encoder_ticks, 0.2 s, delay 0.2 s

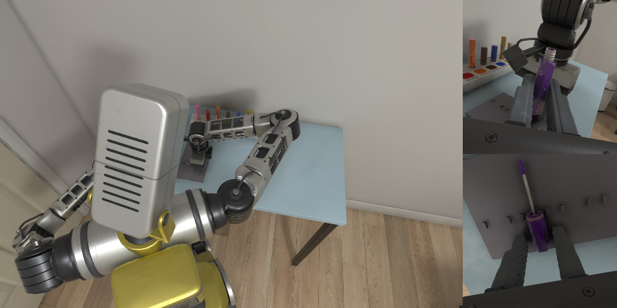R joints 90 55 -110 120 -100 73 7, 363 -215 23, 0 0 -100, 86 -51 0, 30. L joints 37 28 -58 102 -56 35 -75, 385 -93 149, -2 -100 0, -100 2 1, 15. Torso joints 355. Base. Camera -216 -89 999, 50 -22 -84, -35 -94 3
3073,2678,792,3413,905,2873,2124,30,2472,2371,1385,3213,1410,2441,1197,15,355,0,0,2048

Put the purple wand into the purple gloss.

3060,2674,787,3404,894,2862,2124,5,2472,2370,1385,3212,1410,2441,1197,0,355,0,0,2048
